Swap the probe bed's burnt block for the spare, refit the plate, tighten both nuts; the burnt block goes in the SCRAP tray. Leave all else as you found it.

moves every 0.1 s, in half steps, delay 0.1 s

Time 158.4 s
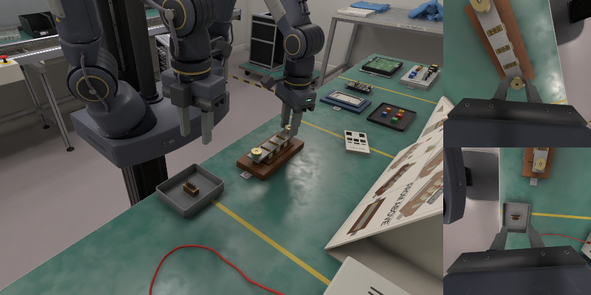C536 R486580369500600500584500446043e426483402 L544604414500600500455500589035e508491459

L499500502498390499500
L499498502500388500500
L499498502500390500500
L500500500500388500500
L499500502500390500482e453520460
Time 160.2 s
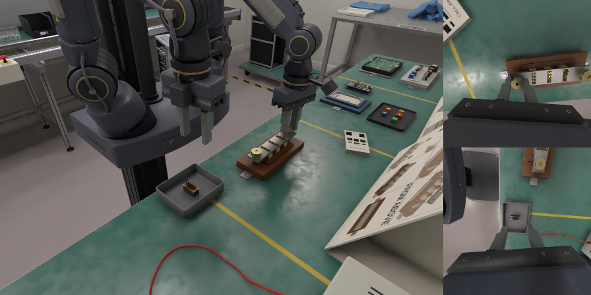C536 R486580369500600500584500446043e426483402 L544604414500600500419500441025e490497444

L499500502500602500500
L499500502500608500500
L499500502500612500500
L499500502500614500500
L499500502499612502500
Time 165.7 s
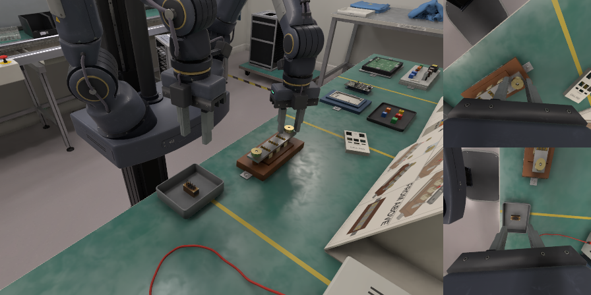C536 R486580369500600500584500446043e426483402 L544604414500600500597500526035e524493469

L499498502500388500500
L499498502500388500500
L499500502500390500500
L499500502500388500500
L499498502500390500500
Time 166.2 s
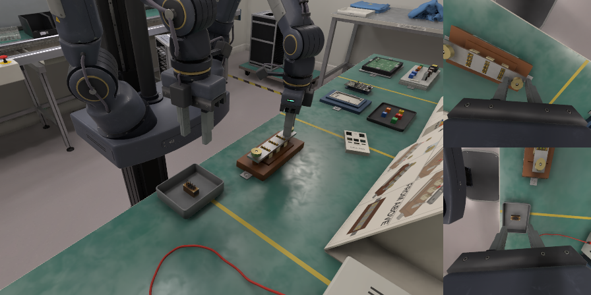C536 R486580369500600500584500446043e426483402 L544604414500600500535500593035e515492464

L499498502500388500500
L499498502500386500500
L499500502500388500500
L499500502500390500500
L499498502500390500500
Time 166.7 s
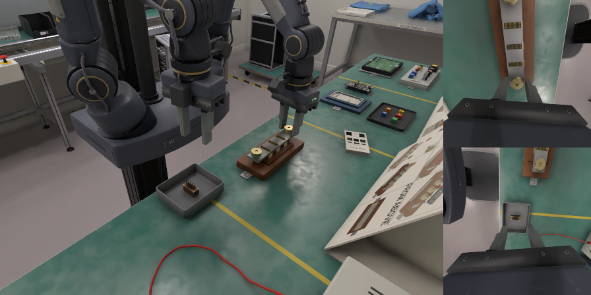C536 R486580369500600500584500446043e426483402 L544604414500600500430500572035e507492457

L499498502498388499500
L499500502500390500500
L499500502500388500500
L500498500501390498477
L499498502501402498500
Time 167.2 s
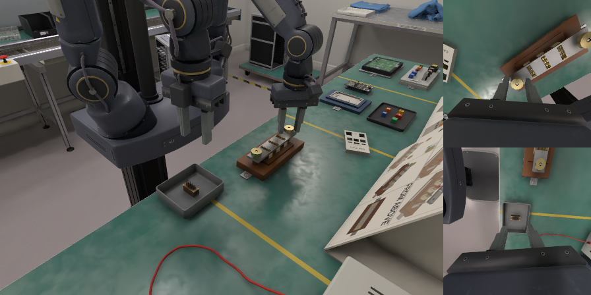C536 R486580369500600500584500446043e426483402 L544604414500600500403500476035e496494449

L499498502500422500500
L499500502500454500500
L500500503500484500500
hold
hold
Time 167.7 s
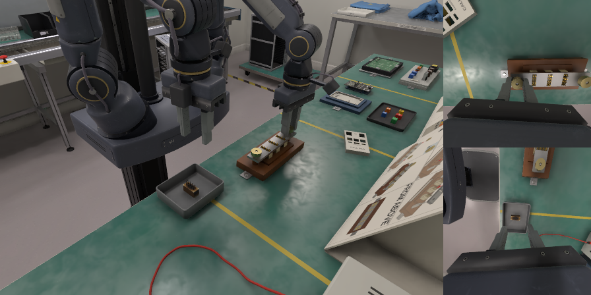C536 R486580369500600500584500446043e426483402 L544604414500600500425500434023e490497444

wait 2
L499500502500532500500
L499500502500566500500
L499500502500592500500
L499500502500606500500
L499500502500614500500
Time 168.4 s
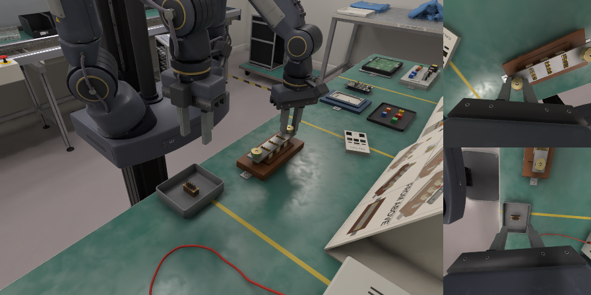C536 R486580369500600500584500446043e426483402 L544604414500600500402500480023e494495447

L499500502499612502500
L499500502499612502500
L499500502500612500500
L499500502500610500500
L499500502499612502500
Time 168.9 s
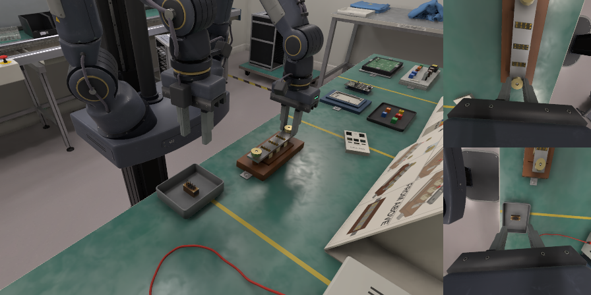C536 R486580369500600500584500446043e426483402 L544604414500600500433500574023e505492456

L499500502499612502500
L499500502500614500500
L499500502500610500500
L499500502500610500500
L499500502500612500500
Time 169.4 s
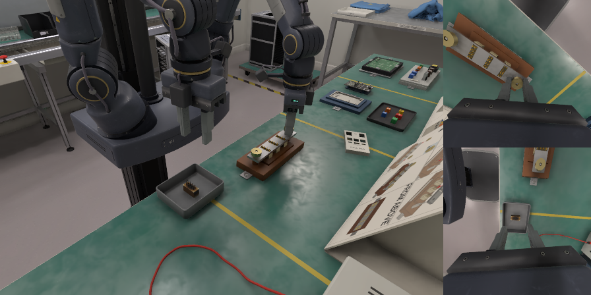C536 R486580369500600500584500446043e426483402 L544604414500600500530500595023e515491463

L499500502500610500500
L499500502500610500500
L499500502500610500500
L499500502500612500500
L499500502500614500500
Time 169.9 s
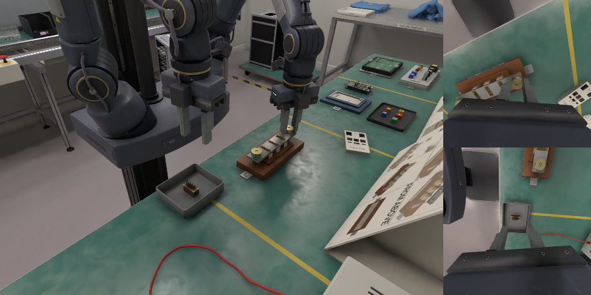C536 R486580369500600500584500446043e426483402 L544604414500600500597500523023e523493469

L499500502500612500500
L499500502500610500500
L499500502500610500500e519508508
L499500502500610500500
L499500502500614500500
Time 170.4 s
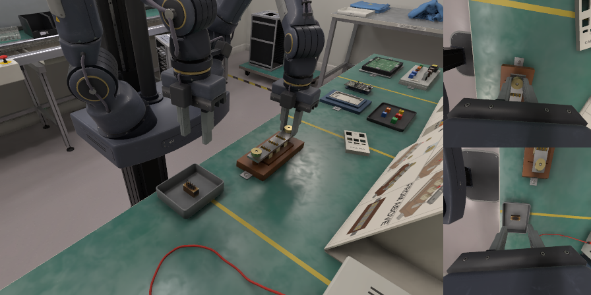C536 R486579369500600500584500446043e426483402 L544604414500600500569500428023e530495473

L499500502500610500500
L499500502498612499500
L499498502500490500500
hold
L499498502500472500500
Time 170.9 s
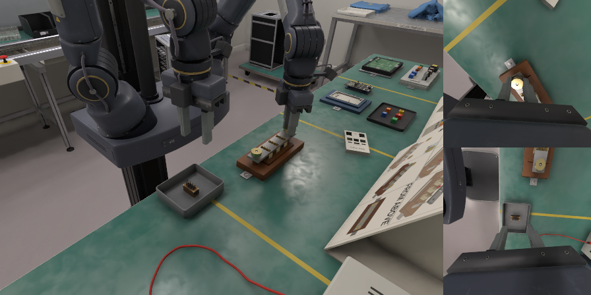C536 R486580369500600500584500446043e426483402 L544604414500600500517500401023e534497475

hold
hold
L499498502500498500519
hold
hold
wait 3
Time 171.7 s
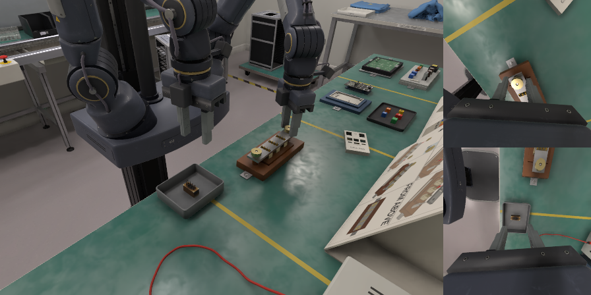C536 R486580369500600500584500446043e426483402 L544604414500600500529500404042e533497475

hold
L499482502
L499460502
L499432504
L501412511
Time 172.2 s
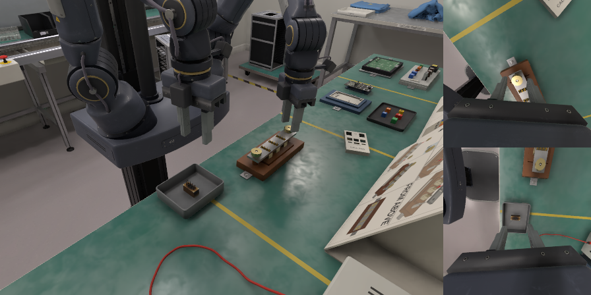C536 R486580369500600500584500446043e426483402 L544598414500600500529500404042e532496477

L514422537
L529446569
L539468592
L541478599
L539482595
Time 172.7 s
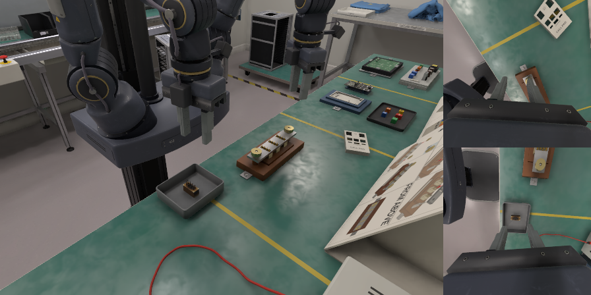C536 R486580369500600500584500446043e426483402 L550583427500600500529500404042e525490493

L538482590
L529486572
L520490552
L510496526
L502498510501500498500
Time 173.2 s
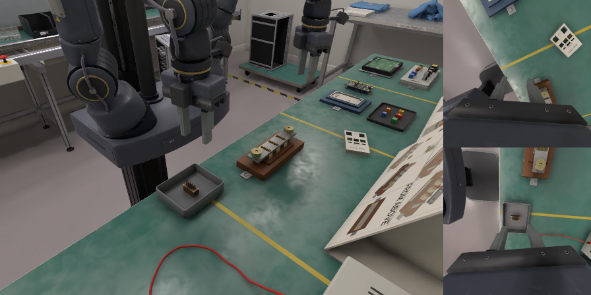C536 R486579369500600500584500446043e426483402 L559579448499600500529500404042e517488506

hold
hold
hold
hold
hold
